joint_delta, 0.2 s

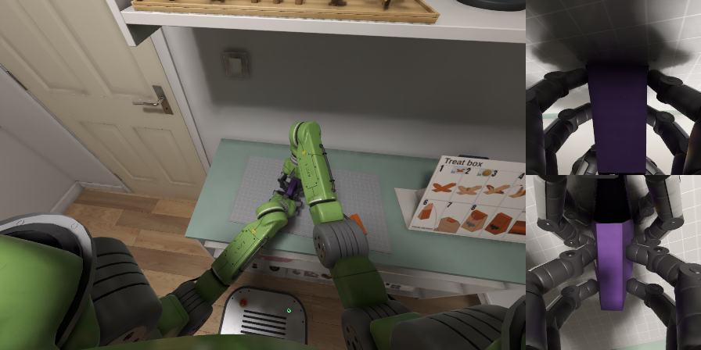R joints -17 7 62 38 125 146 68, 526 -43 889, -10 3 -99, 31 95 0, 23, tips 19 -21 146, 18 18 145, -18 19 145, -18 -22 145. L joints -35 -21 31 97 10 -77 -51, 494 -36 834, 64 -22 -73, 33 94 0, 48, tips 18 35 146, 18 -29 146, -18 -24 145, -18 31 146. Torso joints 694. Base. Camera 105 11 1532, 58 9 -81, 15 -99 0

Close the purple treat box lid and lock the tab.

R500501499500500499501485t500503499i500495499m500495499r500504499 L502505501495496497508501t500501500i500499500m500499500r500501500 B500500500
